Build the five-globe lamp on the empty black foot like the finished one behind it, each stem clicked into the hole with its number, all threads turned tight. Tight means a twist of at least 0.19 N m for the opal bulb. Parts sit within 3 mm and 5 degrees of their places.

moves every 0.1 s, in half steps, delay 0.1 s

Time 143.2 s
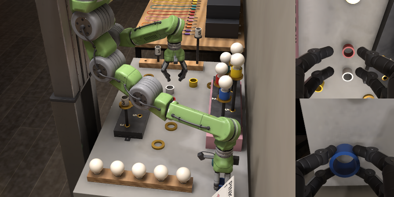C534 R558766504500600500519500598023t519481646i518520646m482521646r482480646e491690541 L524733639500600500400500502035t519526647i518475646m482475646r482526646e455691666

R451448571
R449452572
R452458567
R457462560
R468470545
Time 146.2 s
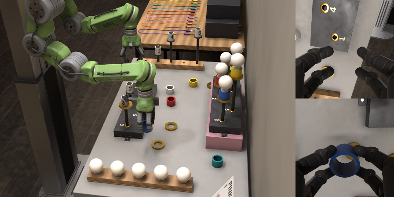C534 R492748569500600500519500598023t519481646i518520646m482521646r482480646e420692597 L476733680500600500400500502035t519526647i518475646m482475646r482526646e406691706

hold
hold
hold
hold
hold
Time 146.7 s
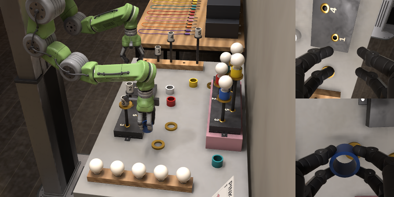C534 R492748569500600500519500598023t519481646i518520646m482521646r482480646e420692597 L475733680500600499400500502035t519526647i518475646m482475646r482526646e406691706

hold
R501480508 L524498490500506500500
R502458523 L552496480500512500500
R506446548 L577494479500518500500
R510444573e501492508 L594490484500524500500e591488467
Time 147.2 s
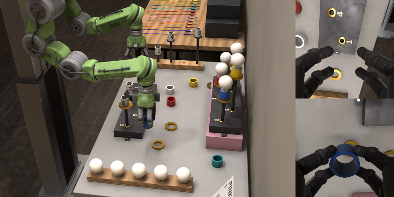C534 R493743573500600500519500598023t519481646i518520646m482521646r482480646e420691597 L484733677500600500400500508035t519526647i518475646m482475646r482526646e412692704

R505442588e503502509 L600488497500530498500e590482471
R495440590 L599486513500534498500
R472438578 L585484539500534498500
R448438564e483482507 L566484564498536498500e550490503
R423452546 L544488587498540498500e530490513
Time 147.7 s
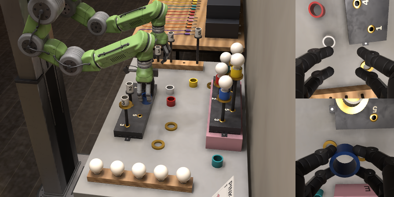C534 R490727594500600499519501598023t519481646i518520646m482521646r482480646e418688602 L509730681499600500407499536035t519526647i518475646m482475646r482526646e436688697

R411470532e461494505 L526494600501542496500e517500519
R414488518 L512500608501542496500e506506521
R427506510 L502506610500542498500e502510523
R455518502e449488503 L494512608502542498500
R478522500e471482501 L490516608502542498500
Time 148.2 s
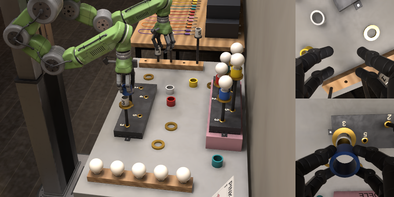C534 R470722600501600500519500598023t519481646i518520646m482521646r482480646e400688604 L514730708500600499428501569035t519526647i518475646m482475646r482526646e441688702

R492514501i501486495m501485495r501516494 L486520607502540500500
L484524605502538500500
L482526603502534498500
L479530600502530498500
L479532588502524500500
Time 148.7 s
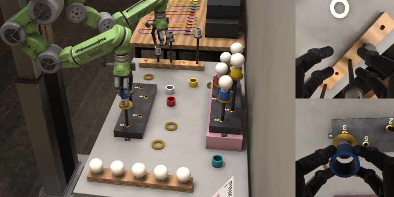C534 R469725600500600500519500598023t519481646i518520646m482521646r482480646e396686605 L511736737500600499456501590035t519526647i518475646m482475646r482526646e442694709

L484532570502518500500
L490528545502512498500
L494522523502506498500
L495512507
hold
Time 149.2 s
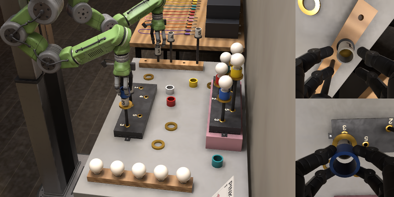C534 R469725601500600500519500598023t519481646i518520646m482521646r482480646e396686605 L509744751500600500468500595035t519526647i518475646m482475646r482526646e443698714

hold
hold
hold
L498500500
R498500498
hold
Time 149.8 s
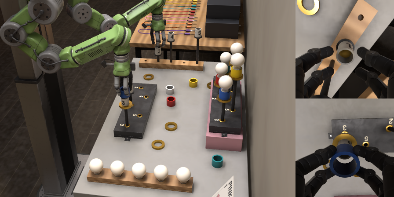C534 R469725600500600500519500598023t519481646i518520646m482521646r482480646e396686605 L509744750500600500467500595035t519526647i518475646m482475646r482526646e443699714

hold
hold
R494502499 L496506499
R492504501 L494516499
R494510501 L496528499
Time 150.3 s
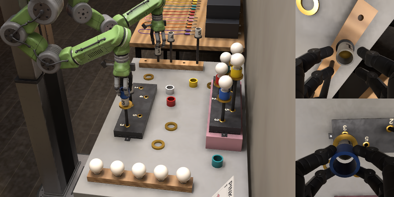C534 R468725600500600500519500598023t519481646i518520646m482521646r482480646e395686605 L508746750500600500467500595035t519526647i518475646m482475646r482526646e443699714

R496514499 L496536499
R498514500 L498534500
R498514500 L498526500
R498520500 L498518500
R498526498 L498510500
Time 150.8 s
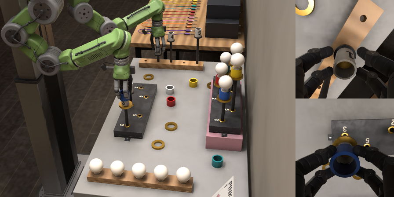C534 R468729600500600500519500598023t519481646i518520646m482521646r482480646e395688605 L508754751500600500467500595035t519526647i518475646m482475646r482526646e441702713

R496526497
R496524499
R496518499 L496498497
R498510500
L498498500
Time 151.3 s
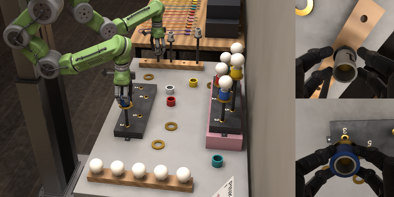C534 R468736600500600500519500598023t519481646i518520646m482521646r482480646e394693605 L508755750500600500467500595035t519526647i518475646m482475646r482526646e441702713

hold
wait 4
L496498497
hold
L498498498
hold
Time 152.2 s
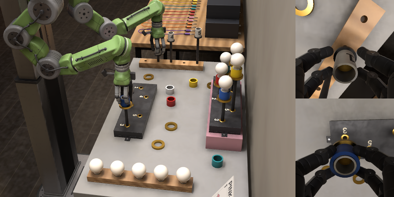C534 R468736600500600500519500598023t519481646i518520646m482521646r482480646e394693605 L508755750500600500467500595035t519526647i518475646m482475646r482526646e441702713

hold
Rt499508497i501489497m501488497r501512496 Lt500497500i500502500m500502500r500498500
Rt500503499i500496499m500496499r500504499 L498498500500502500500t500492500i500508500m500508500r500492500
Rt500499500i500501500m500501500r500499500 Lt500488500i500511500m500511500r500489500
R498498500t500499500i500501500r500499500 L498498500500500500500t500488500i500512500m500511500r500488500
R498482500t500498500i500501500m500501500r500498500 L498498500500498500500t500498499i500503499m500503499r500497499
R498464500t500498500i500502500m500502500r500498500 Lt500492497i500512496m500512496r500488496
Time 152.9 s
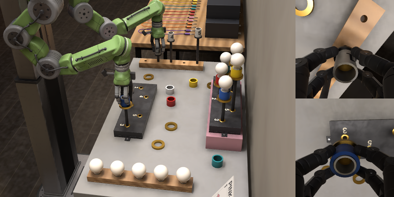C534 R468736600500600500519500598027t519479646i518522646m482523646r482478646e394693605 L508755750500600500468500595014t519514647i518484647m482484646r482516647e441702713

R500458498t500493500i500506500m500506500r500494500 Lt500486494i500520491m500521491r500480491
R507464497t499486500i500514500m500513500r500487500 Lt500488495i500517493m500518493r500482493
R527472495r500487500
R552482493r500492500 Lt499492496i500514494r500483493
R574498494i500503500m500503500 Lt499492496i500514493m500516493
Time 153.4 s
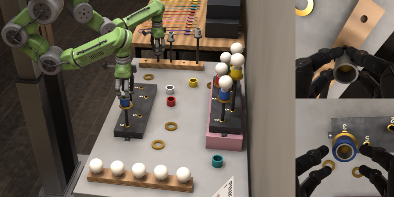C534 R471727600500600500519500598050t518466647i518533646m482533646r482468646e398688605 L508755750500600500467500595002t519509644i518490645m482489645r482513646e441702713

R588516497e582500494 Li500515493r500482492
R589536501e580506495 Lt499491496m500517492r500481492
R582552506 L496494499i500515493
R571564510 L496478499i500516492m500518492r500480491
R567572513 L496458499t499491496
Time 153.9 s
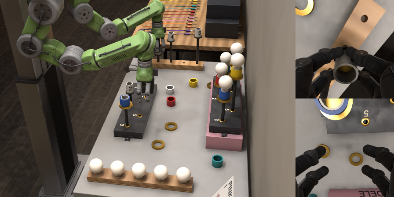C534 R493733600498600500519500598056t518464646i518536646m482536646r482465646e419689603 L508755750500600500467500595001t519508644i518491645m482489645r482513646e441703713

R560578516 L496452497t499490495i500517491m500519491
R558578518 L499454494t499489494i500519490m500521489r500477489
R556580516 L502464476t499488494i500520490m500522489r500476488
R555582513 L504478454
R541580507 L507484426
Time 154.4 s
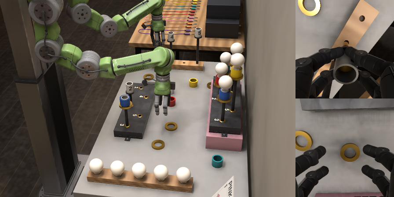C534 R511754604498600500519501598056t518464646i518536646m482536646r482465646e435695604 L508744748500600500468500595000t519507644i518491644m482489645r482513646e442699713

R528576503 L508484404
R514562500 L508486394
R502544500 L507488390
R496524499 L503492389
R496508499 L501494389
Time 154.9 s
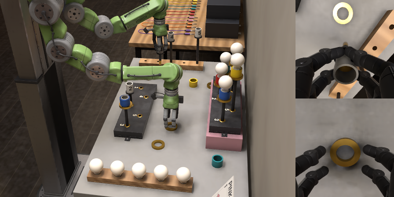C534 R518772605499600500519500598056t518464646i518536646m482536646r482465646e442697605 L511740723500600501467499595000t520507644i518492644m482489645r482513646e438697706

L497496388
L493498389
Re500498500 L484500390e491500482
L472502394e485502483
L455502405e473500489
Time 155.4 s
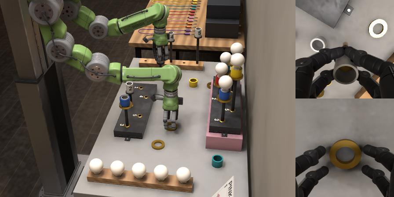C534 R518773605500600500519500598056t518464646i518536646m482536646r482465646e442698605 L510740694500600501467499595000t520507644i518492644m482489645r482513646e435695700

L440504421e460502497
L425508451
L415510477
L419510500
L435512515
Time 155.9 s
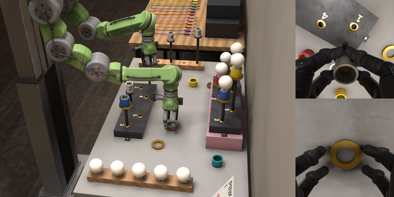C534 R518773605500600500519500598056t518464646i518536646m482536646r482465646e442697605 L493741676501600501467500595000t520507644i518492644m482489645r482513646e421696701

L459518515
L482520509
L493512503
L498504500
hold
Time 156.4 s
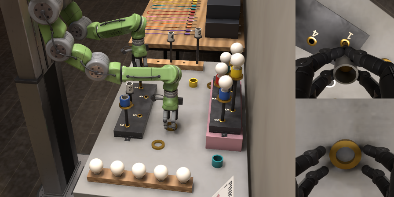C534 R518773605500600500519500598056t518464646i518536646m482536646r482465646e442697605 L484745679500600500467500595000t520507644i518492644m482489645r482513646e412697704

hold
hold
hold
L500502500
L502506498
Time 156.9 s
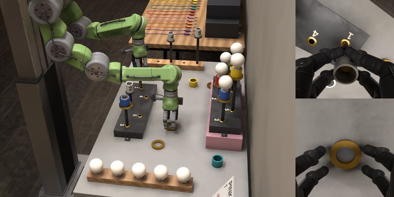C534 R518773605500600500519500598056t518464646i518536646m482536646r482465646e442697605 L483746679500600500467500595000t520507644i518492644m482489645r482513646e412697704

L500508500
L498508500
L498506500
L498504500
L498502500
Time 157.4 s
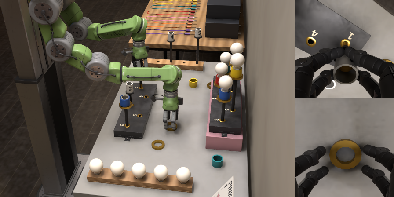C534 R518773605500600500519500598056t518464646i518536646m482536646r482465646e442697605 L484748679500600500467500595000t520507644i518492644m482489645r482513646e412697704

L498502500
L498506500
L498508500
L498508500
L498508500
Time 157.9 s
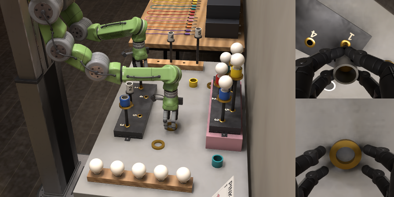C534 R518773605500600500519500598056t518464646i518536646m482536646r482465646e442697605 L484750679500600500468500595000t520507644i518492644m482489645r482513646e412698704

hold
hold
hold
R498506502t500496500i500504500m500504500r500496500e506488501 L498508502e500494500
R500514502e508488501 L498518502
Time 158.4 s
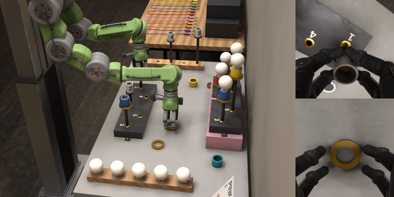C534 R518773605500600500519500598056t518464646i518536646m482536646r482465646e442697605 L484751679500600500468500595000t520507644i518492644m482489645r482513646e412698704

R500518502t500497500e508498499 L498526500e500500500
R498520502e502502500 L498530500e500510500
R500514500 L498528500
R500510500 L496536501
L499536504
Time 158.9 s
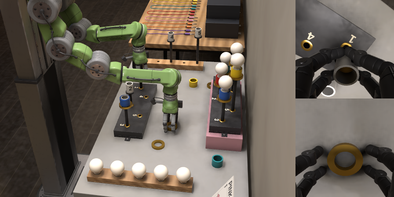C534 R518777606500600500519500598063t518461646i518539646m482539646r482461646e444695605 L484755678501600500468500595000t520506643i518493643m482491644r482514645e412699704

R502506500
L499524504
Ri500500501r500499501 L499514504
L499506504
Rm500500501 L499498504
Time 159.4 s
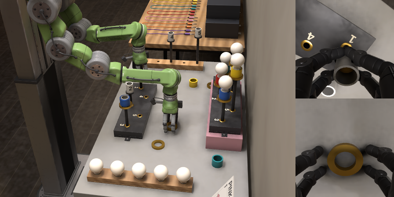C534 R518777606500600500519500598063t518461646i518539646m482539646r482461646e444696605 L484755678501600500468500595000t520506643i518493643m482490644r482514645e412699704

L500496502
L500496502
hold
hold
L500496502
Rr500500501 L500494502
Ri500501500
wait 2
Rt500506500i500494500m500494500r500506500 Lt499493496i500515492m500518491r500479491
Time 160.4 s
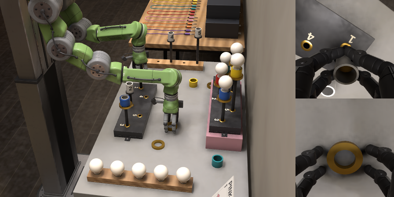C534 R519777606500600500519500598063t518460646i518539647m482540647r482460647e444696605 L484754678500600500467500595000t520506644i518493644m482490645r482514645e411698704

Rt500511500i500489500m500489500r500511500 Lt499504500i500502498m500505497r500491497
Rt500512500i500488500m500488500r500512500 Lt499515502i500487502m500490501r500506501
Rt500510500i500488500m500488500r500512500 Lt499519503i500482503m500485502r500511502
Rt500502500i500499500m500494500r500506500 Lt499519503i500482502m500484502r500513501
Rt500499500m500499500r500506500 L500496500t499510501i500489501m500490501r500509501
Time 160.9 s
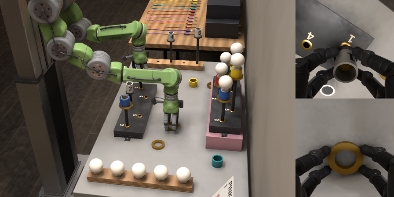C534 R519777606501600500519500598044t518471647i518531647m482530647r482470647e444696605 L484754679500600500467500595025t519521646i518480646m482480646r482520646e411698704

R494508499t500504499i500496499m500496499r500503499 L500480498t499502500i500496500m500497500r500503500
Rt500509498i500490498m500490498r500508498 L498462498i500501500
Rt500513497i500484496m500484496r500514496 L498452500t500498500i500501500
Rt500512497i500482496m500482495r500515496 L500448500i500501500
Ri500483496r500513497 L513456496
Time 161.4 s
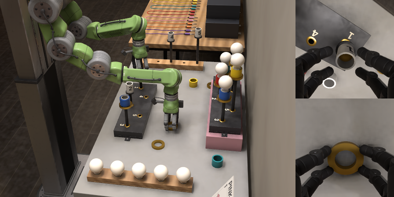C534 R519777606500600500519500598042t518473647i518530646m482529646r482474646e444696605 L484746679500600500467500595036t518526646i518474647m482474646r482526647e412696704

L530466491
L557464489
R494504499 L577458491
R492492499 L587454499
R487474502 L592452510
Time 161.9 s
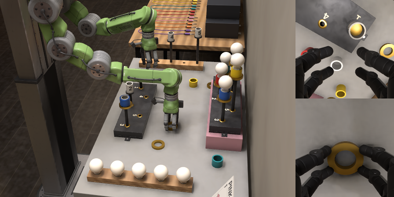C534 R519777606500600500519500598041t519473647i518530646m482528646r482473646e444696605 L498735677500600500468500595035t518525646i518474647m482474646r482526647e424691700

R476452510 L590450521
R460440518 L586452531
R447428527 L584456541
R439418534e473498505 L581456546e577458503
R438414540 L578460554
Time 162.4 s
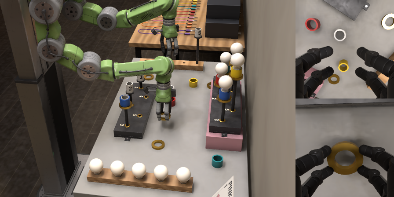C534 R511765609501600500519500598041t519472647i518529646m482528646r482473646e433697606 L521724683499600500467500595035t518525646i518474647m482474646r482526647e448683696

R440414544 L577464560
R439418546 L574468567
R443420551 L569468573
R440426557 L564472578
R435434562 L561476583
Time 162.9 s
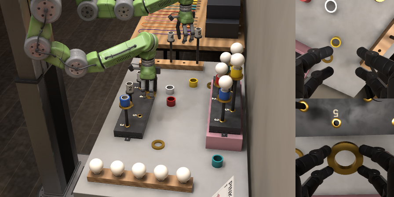C534 R494740623501600500519500598041t519472647i518529646m482528646r482473646e420694608 L543713702499600500467500595035t518525646i518474647m482474646r482526647e467672701

R428452567 L556480587
R424470566 L552484590
R430492553 L547492593
R441508539 L543498593
R459518524 L533506583
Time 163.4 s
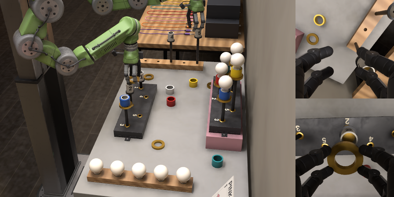C534 R475732638501600499519500598041t519472647i518529646m482528646r482473646e409691608 L558709727499600499467500595035t518525646i518474647m482474646r482526647e483663712

R480522509e494506497 L523514567e526498535
R492514501 L513522543
L505524521
L501516506
hold
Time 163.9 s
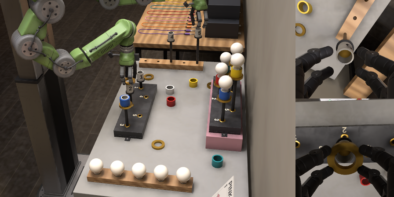C534 R472735641500600500519500598041t519472647i518529646m482528646r482473646e405693606 L563714740499600500467500595035t518525646i518474647m482474646r482526647e489661720

Rm500484496
hold
L496500497
R498502500 L496508497
R498504498 L495516495
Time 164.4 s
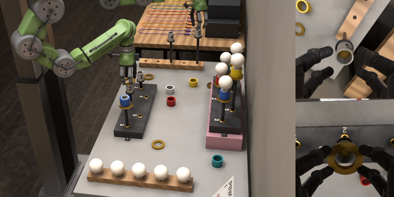C534 R472735641500600500519500598041t519472647i518529646m482528646r482473646e405693606 L563715740500600500467500595035t518525646i518474647m482474646r482526647e489662720

R498508498 L495528495
R498512498 L496536497
R498516498 L496534497
R498516498 L496526499
R496524499 L496516499
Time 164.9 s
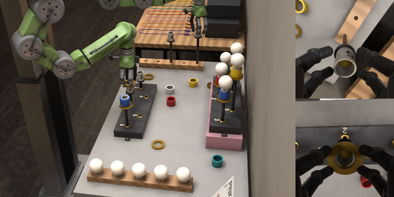C534 R472739640500600500519500598041t519472647i518529646m482528646r482473646e405694606 L563723740500600500467500595035t518525646i518474647m482474646r482526647e489666720

R496532499 L496508499
R498534498 L496502497
R498530498
R496522497 L498498498
R498512500
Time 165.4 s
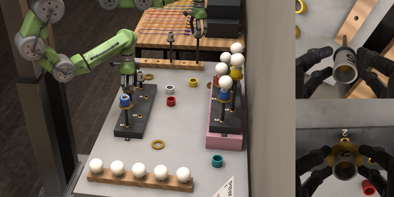C534 R472747640500600500519500598041t519472647i518529646m482528646r482473646e404698606 L563725740500600500467500595035t518525646i518474647m482474646r482526647e488667720

R498504500
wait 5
L496496497
hold
hold
Rt500509498i501488498m501488498r501510498 Lt500498500i500503500m500502500r500497500
R498500498t500503499i500496499m500496499r500504499 Lt500492500i500508500m500508500r500491500
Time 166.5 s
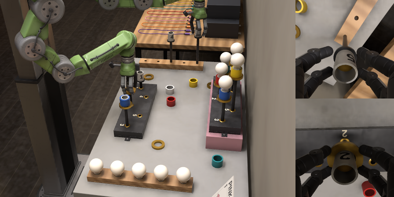C534 R472748641500600500519500598041t519472647i518529646m482528646r482473646e404699606 L563725740500600500467500595035t518525646i518474647m482474646r482526647e488667720

Rt500499500i500501500m500501500r500499500 Lt500488500i500512500m500511500r500488500
R498496498t500499500i500501500m500501500r500499500 Lt500488500i500512500m500511500r500488500
R498480500t500498500i500501500m500501500r500498500 Lt500498499i500504499m500503499r500496499
R498462500t500498500i500502500m500502500r500498500 L496498497t500492497i500512495m500512496r500487495
R496448499t500494500i500506500m500506500r500493500 Lt500487494i500520491m500520491r500479490
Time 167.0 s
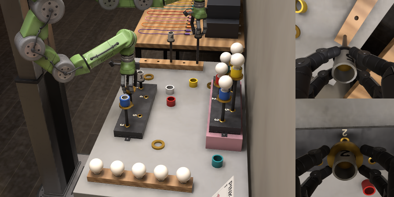C534 R472745641500600500519500598046t519470647i518531647m482530647r482471647e404698606 L563725740500600500467500595012t518514646i518486646m482484646r482514647e488667720

R499442496t500491500i500509500m500509500r500490500 Lt500483492i500525488m500525488r500475487
R506450491i500506500m500507500 Li500522489
R516460478r500495500 Lr500477488
R536468457 Lt499488494
R552472434
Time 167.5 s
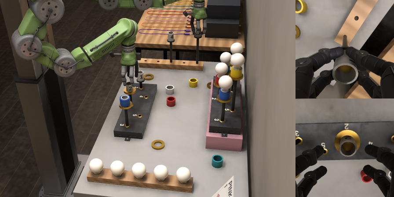C534 R475733637500600500519500598062t519461647i518539647m482538647r482461647e406692607 L563725740500600500467500595002t519509644i518491645m482489645r482511645e488667720

R555478416
R549484405 L496494499
R540492397 L496476499
R532496394 L496456497
R524502393 L496450497
